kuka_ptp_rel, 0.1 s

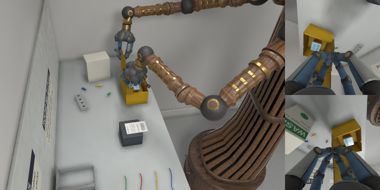R joints 39 65 -78 69 83 -76 -99, 839 -193 203, 9 42 -90, -57 76 30, 4, tips 0 -11 179, 12 0 179, 1 12 179, -11 0 178. L joints 40 56 -81 96 56 -75 -45, 772 66 204, 29 -33 -90, 12 94 -31, 5, tips 0 12 178, 12 0 178, 2 -12 178, -11 0 177. Torso joints 471. Base. Camera 695 1207 1100, 0 -76 -65, -100 -4 5

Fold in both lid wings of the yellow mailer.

R: PTP_REL {A1 1.31, A2 -0.70, A3 -0.49, A4 2.95, A5 -2.37, A6 1.06, A7 5.86}
R: GRIP(0.0)
L: PTP_REL {A1 -0.21, A2 -0.84, A3 -0.03, A4 1.33, A5 -3.14, A6 -0.98, A7 5.31}
L: GRIP(0.0)
